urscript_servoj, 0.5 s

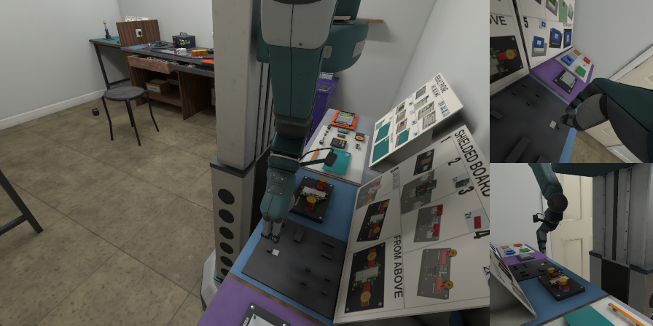R joints 83 77 138 -73 10, 117 -280 74, 10 -1 -99, -1 -100 1, 0, tips 15 37 124, 16 58 125, 7 44 74. Torso joints 908. Base. Camera 187 -600 483, -35 73 -58, 89 46 4
servoj([1.4421, 1.3456, 2.4107, -1.2785, 0.1685])
rq_move(255)
set_thumb([0.015, 0.037, 0.124])
set_index([0.016, 0.058, 0.125])
set_middle([0.007, 0.044, 0.074])
set_torso([0.908])
set_base([0.000, 0.000, 0.0000])

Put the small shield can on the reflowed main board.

servoj([1.4430, 1.4011, 2.3632, -1.2866, 0.1679])
set_thumb([0.016, 0.037, 0.124])
set_index([0.016, 0.059, 0.126])
set_base([0.000, 0.000, -0.0003])
